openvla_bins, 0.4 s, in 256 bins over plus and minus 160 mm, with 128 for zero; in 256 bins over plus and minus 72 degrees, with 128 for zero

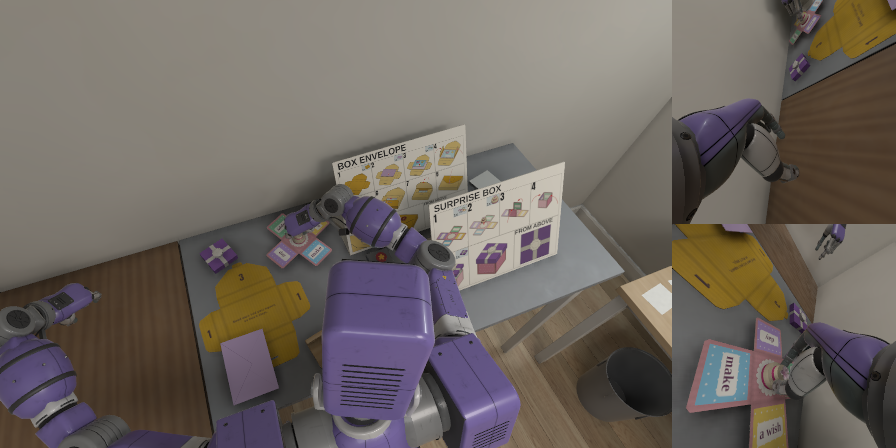R -114 29 1225, -12 26 96, -94 27 -19, 11, tips 16 29 124, 15 66 125, 7 45 63, -10 43 56. L -623 212 1000, -30 36 88, -56 68 -47, 31, tips 15 -15 124, 15 -79 125, 6 -44 74, -10 -40 66. Base. Camera 1080, 0 -56 -83

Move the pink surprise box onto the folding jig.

128 115 109 128 128 128 0 127 127 128 128 128 128 128 128 128 128 128 128 128 128 128 128 128 128 83 128 128 128 128 128 128 128 128 128 128 128 128 128 128 128
